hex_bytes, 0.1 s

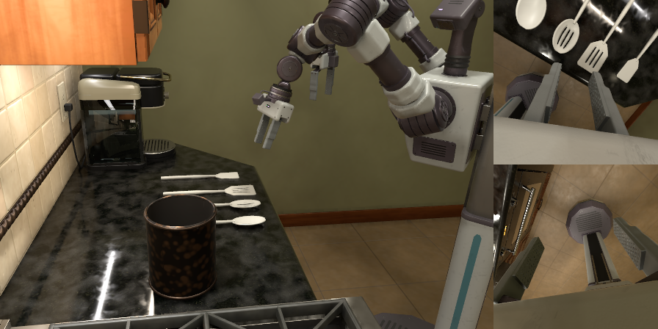R 259 296 1396, 0 100 0, 59 0 81, 104. L 53 393 1127, -30 95 -11, -46 -4 88, 40. Camera 567, 1 37 93, 100 -3 0

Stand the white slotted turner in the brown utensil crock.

80280580080080080000086C8BA8BF7C08A689D9E5
